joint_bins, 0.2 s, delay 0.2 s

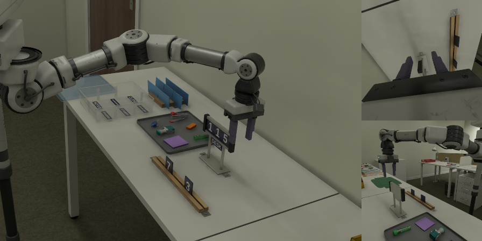R joints -31 105 96 66 74 91 31, 874 -18 184, 0 1 -100, -90 -43 0, 49. Torso joints 572. Camera 571 -1238 846, 9 89 -45, 100 -7 7

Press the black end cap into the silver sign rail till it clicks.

done
